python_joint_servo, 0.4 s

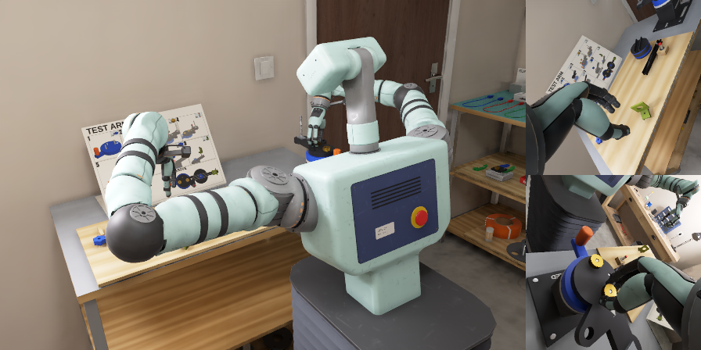R joints 97 63 -75 72 -82 112 58, 539 -216 157, 0 -2 -100, -46 89 -2, 18, tips 13 24 104, 19 55 105, 3 55 105. L joints 118 134 -84 135 136 -78 24, 340 359 230, 0 -1 -100, -91 42 0, 32, tips 12 -17 105, 20 -62 106, 6 -62 105. Torso joints 192. Base. Camera -638 628 692, 80 -43 -41, -49 -87 -5
right.servo_j([1.694, 1.097, -1.300, 1.250, -1.438, 1.950, 1.008])
right.gripper.move(0.018)
right.move_thumb(0.013, 0.024, 0.104)
right.move_index(0.019, 0.055, 0.105)
right.move_middle(0.003, 0.055, 0.105)
left.servo_j([2.051, 2.341, -1.471, 2.355, 2.382, -1.358, 0.422])
left.gripper.move(0.032)
left.move_thumb(0.012, -0.017, 0.105)
left.move_index(0.020, -0.062, 0.106)
left.move_middle(0.006, -0.062, 0.105)
torso.move(0.192)
base.move(0.000, 0.000, 0.000)

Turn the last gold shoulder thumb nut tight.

right.servo_j([1.517, 1.361, -1.111, 1.719, -1.504, 1.231, 2.354])
right.gripper.move(0.003)
right.move_thumb(0.017, 0.035, 0.101)
right.move_index(0.017, 0.049, 0.103)
right.move_middle(0.004, 0.050, 0.103)
left.servo_j([2.049, 2.334, -1.471, 2.351, 2.380, -1.358, 0.425])
left.gripper.move(0.033)
left.move_thumb(0.012, -0.016, 0.105)
left.move_middle(0.005, -0.062, 0.105)
